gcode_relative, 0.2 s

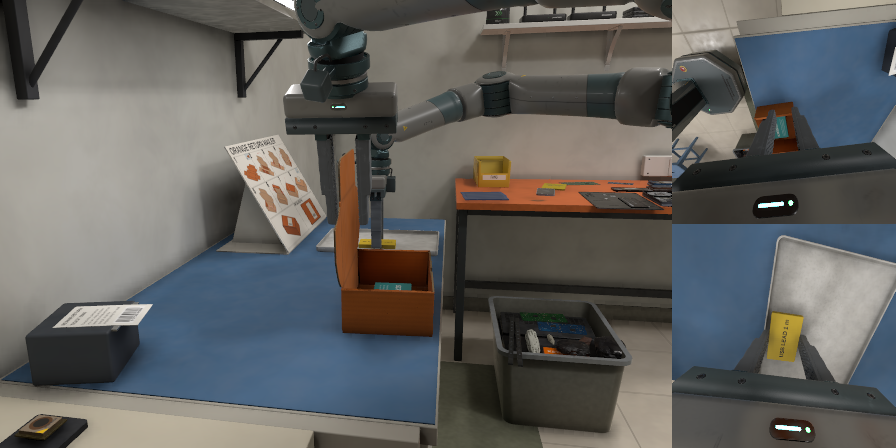R 701 -345 28, 0 0 -100, 3 -100 0, 54. L 673 268 227, 1 -31 -95, 100 3 0, 29. Base. Camera 562 947 374, 18 -96 -23, -98 -18 -2

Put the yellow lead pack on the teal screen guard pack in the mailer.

T1 G91 G1 X-0.3 Y-0.3 Z1.7 A-0.2 B0.1 C0.0 S51.5
